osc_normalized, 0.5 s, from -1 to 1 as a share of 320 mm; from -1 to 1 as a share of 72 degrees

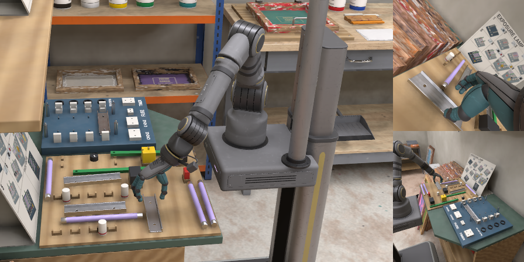R 401 321 58, 0 0 -100, 100 0 0, 46, tips 12 10 104, 17 68 105, 3 68 106. Base. Camera 564 1674 969, -18 -87 -46, -98 18 5

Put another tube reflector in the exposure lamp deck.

[-0.002, 0.000, -0.081, 0.000, 0.000, 0.000, -0.15, 0.000, 0.000, 0.000, 0.000, 0.000, 0.000, 0.000, 0.000, 0.000, 0.000, 0.000, 0.000]
